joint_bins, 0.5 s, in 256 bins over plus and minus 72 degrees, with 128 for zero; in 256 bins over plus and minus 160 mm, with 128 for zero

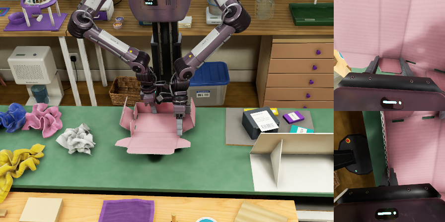R joints 79 17 -121 95 -49 -12 75, 383 -21 17, 1 13 -99, 100 0 1, 3. L joints 83 23 -126 90 -38 -32 63, 535 106 36, 47 0 -88, -88 -1 -47, 57. Torso joints 821. Base. Camera 1764 204 1203, -76 -9 -65, -8 100 -5

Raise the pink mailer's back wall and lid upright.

128 128 128 128 128 128 128 3 134 130 139 129 102 157 133 158 128 128 128 128
